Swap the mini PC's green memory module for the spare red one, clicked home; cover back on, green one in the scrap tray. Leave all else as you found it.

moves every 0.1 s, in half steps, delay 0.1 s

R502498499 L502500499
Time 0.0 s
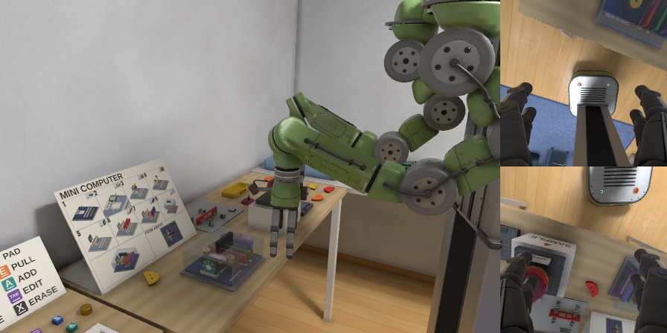C517 R539602549500600500483500402126t518426647i518574647m482574647r482426647e605566520 L522608460500600500517500598126t518574647i518426647m482426647r482574647e588561423

R502492499 L502494499
R502480499e500482500 L502480499e500482500
R502464499e500466500 L502462499e500466500
R502452499e500454500 L502452499e500456500
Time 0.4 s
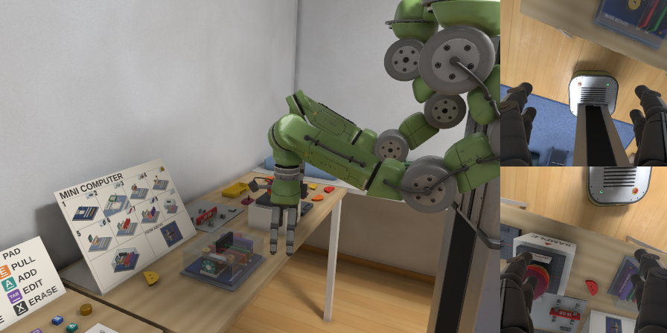C517 R539599549500600500483500402126t518426647i518574647m482574647r482426647e605564520 L522605460500600500517500598126t518574647i518426647m482426647r482574647e588560423

R502450499e500452500 L504452498e500454500
R502456499e500458500 L502458499e502456499
R502472499e502470499 L502472499e502466499
hold
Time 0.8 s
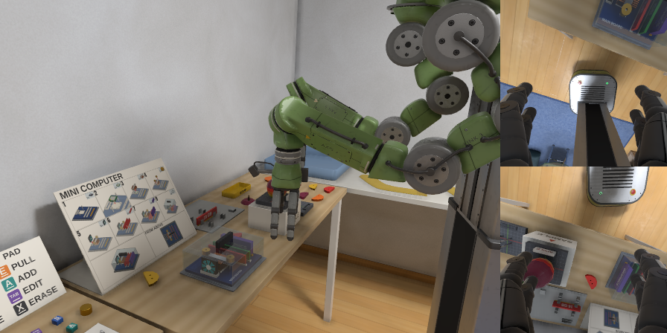C517 R539590549500600500483500402126t518426647i518574647m482574647r482426647e605555520 L522596460500600500517500598126t518574647i518426647m482426647r482574647e588550423

hold
hold
hold
hold
B500499501
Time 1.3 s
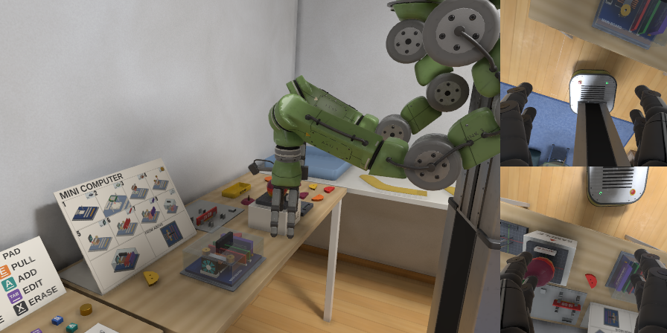C517 R539589549500600500483500402126t518426647i518574647m482574647r482426647e605553520 L522596460500600500517500598126t518574647i518426647m482426647r482574647e588548423

B502493507
L502498499 B506483518
B510472529
B514463538
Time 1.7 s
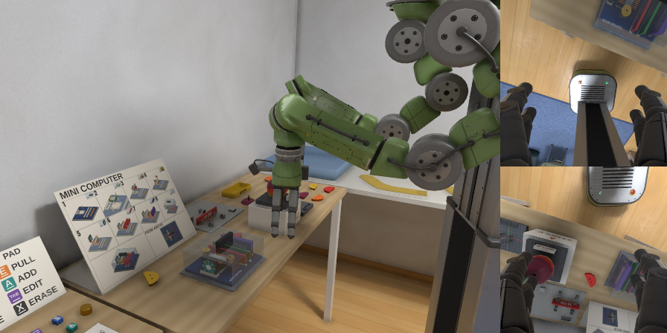C517 R537589549500600500485500401126t518426647i518574647m482574647r482426647e603553523 L522595459500600501515499599126t518574647i518426647m482426647r482574647e589548426

B517454545
B520448552
B522443558
B524441562
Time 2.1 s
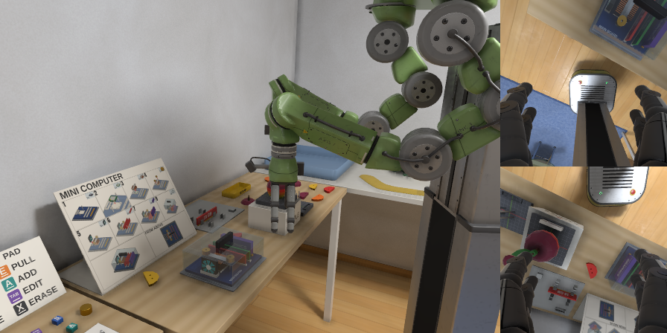C517 R523589559500600500497500400126t518426647i518574647m482574647r482426647e592553540 L520595467500600500503500600126t518574647i518426647m482426647r482574647e590548441

B524440563
B524440562
B523442560
B521446556
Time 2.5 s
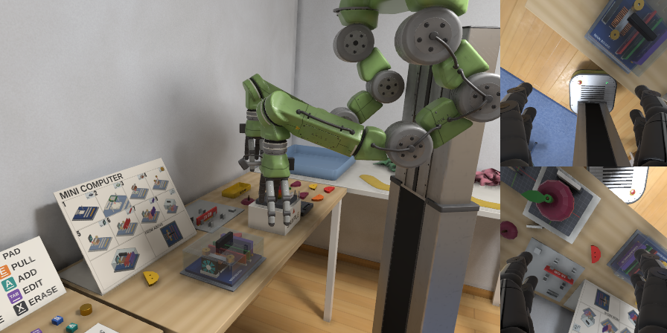C517 R502589566500600500516500401126t518426647i518574647m482574647r482426647e574553560 L515595476500600500485500599126t518574647i518426647m482426647r482574647e589548463

B519452550
B516458543
B512467534
B508477525
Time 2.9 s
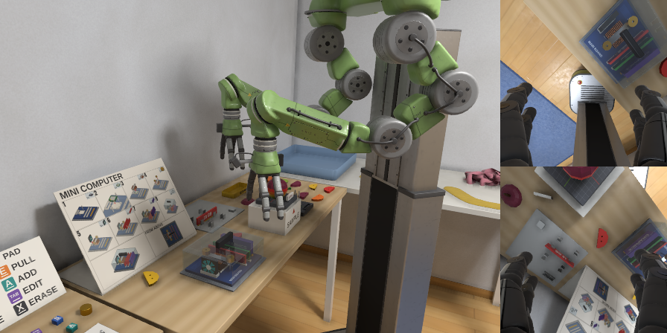C517 R483590570500600500530499405126t518426647i518574647m482574647r482426647e555553574 L509595482500600500470500595126t518574647i518426647m482426647r482574647e585548480

B505487514
hold
hold
hold
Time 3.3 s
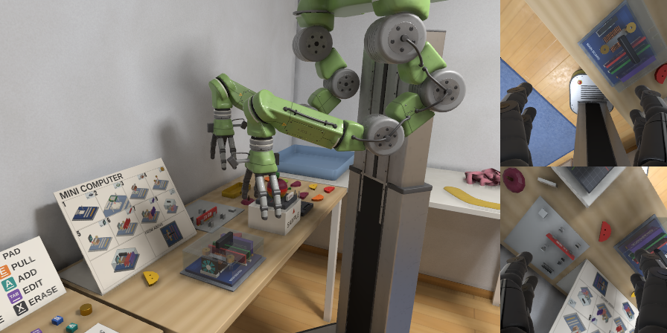C517 R477589569500600500535500406126t518426647i518574647m482574647r482426647e549553578 L508595484500600500465500594126t518574647i518426647m482426647r482574647e584548485

hold
hold
hold
Rt500499499i500502499m500502499r500498499
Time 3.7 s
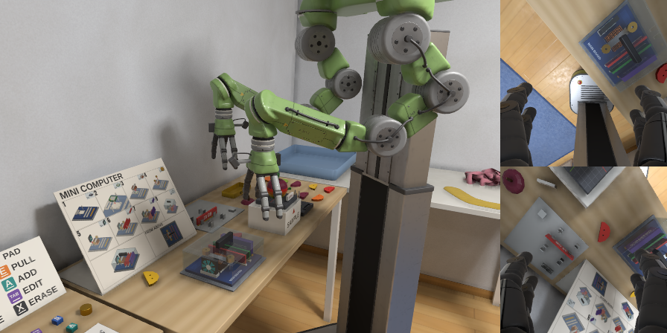C517 R477589569500600500535500406126t518426647i518574647m482574647r482426647e549553577 L508595483500600500465500594126t518574647i518426647m482426647r482574647e583548485

Rt500492496i500508496m500508496r500492496
Rt500482489i500518490m500518490r500482490
Rt500477484i500524485m500524485r500476485
Rt500481485i500521486m500521486r500479486
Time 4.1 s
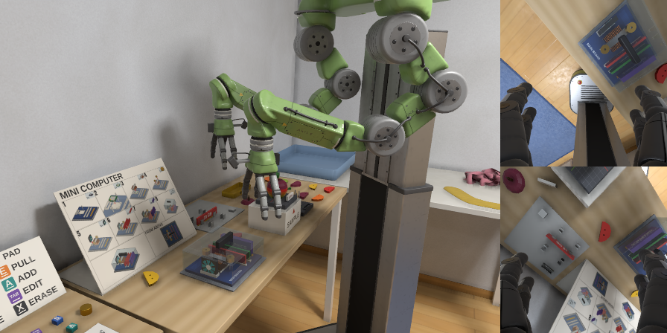C517 R477589569500600500535500406126t518418642i518581643m482581643r482419643e549553578 L508595483500600500465500594126t518574647i518426647m482426647r482574647e583548485

Ri500513490m500513490r500487490
hold
hold
hold
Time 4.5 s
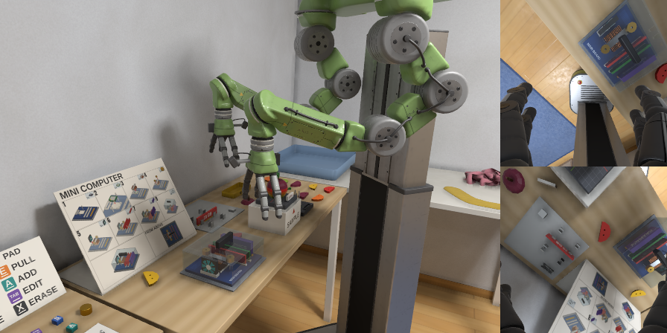C517 R477589569500600500535500406126t518399628i518602629m482602629r482398629e549553577 L508595483500600500465500594126t518574647i518426647m482426647r482574647e583548485

R498524484500480500500t500505504i500494504m500494504r500506504e500510500 L473518523500478500500t500495500i500505500m500505500r500495500e500498500
R494550465500460500500t500511508i500488507m500488507r500512507 L444538547500458500500t500489500i500511500m500511500r500489500
R491554446500450500500t500511509i500487509m500487509r500513509 L426544561500446500500t500488500i500512500m500512500r500488500
R492542437500450502500t500511509i500488508m500488508r500512508 L422540563500444502500t500490500i500511500m500511500r500489500
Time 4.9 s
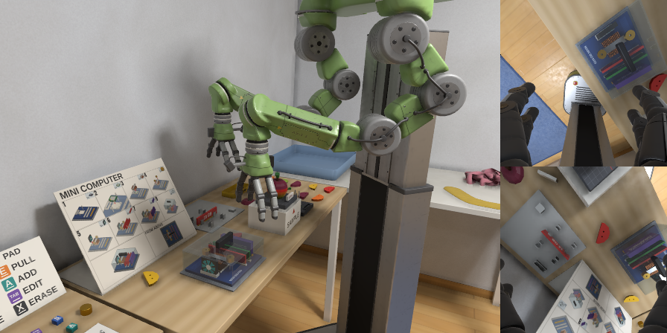C517 R477594566501600500547500412126t518404631i518597632m482597632r482403632e549555577 L503599488500600500452500588121t518568647i518432647m482432647r482568647e578548485

R503528430498450502500t500502501i500497502m500497502r500503502 L424540563500442502500t500494500i500511500m500511500r500489500
R519518430498452500500t500517508i500475510m500475510r500525510 L428540560502444502500t500495500i500511500m500511500r500489500
R543504443500452500500t500504503i500495503m500495503r500505503 L446552548502452502500t500495500i500511500m500511500r500489500
R558496459500454502500t500501502 L466562532502464502500t500494500i500511500m500511500r500489500
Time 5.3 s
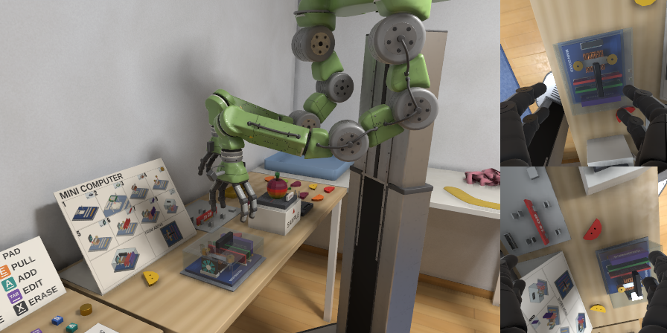C517 R476601552501600500575500434126t518415639i518584640m482584640r482416640e547558576 L487608500501600500422501562096t518557647i518446647m482446647r482554647e562553489

R543494477498470502500t500497499i500500501m500500501r500500501 L486544516500480504500t500492500i500511500m500511500r500489500
Ri500503499m500503499r500497499 L497516506500492504500t500492500i500511500m500511500r500489500
Lt500491500i500512500m500512500r500488500
R500500500 Lt500491500i500512500m500512500r500488500
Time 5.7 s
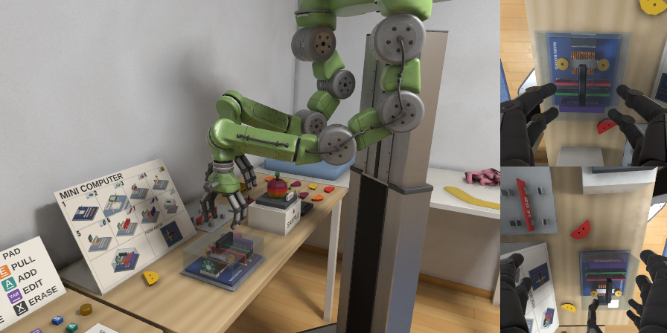C517 R484601546499600500588501453126t518418641i518579643m482579643r482421643e552558578 L482617505500600499412501548074t518549647i518459647m482459647r482541647e557556491

L500500500t500491500i500512500m500512500r500488500
Lt500490500i500506500m500506500r500494500
R504498499 Lt500488500i500506500m500506500r500494500
L504498499t500488500i500504500m500504500r500496500
